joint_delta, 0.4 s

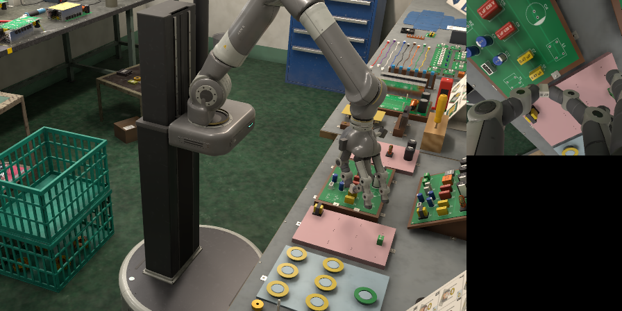R joints -15 25 -33 106 0 60 -6, 574 -113 98, 3 -3 -100, 82 -57 4, 9, tips 0 -18 175, 30 95 176, 0 15 178, -30 94 176. Torso joints 655. Base. Camera 777 -1396 881, -36 79 -49, 90 43 3

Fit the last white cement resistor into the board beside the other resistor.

R401502424521517515821491t500508497i500501500m500487495r500500500
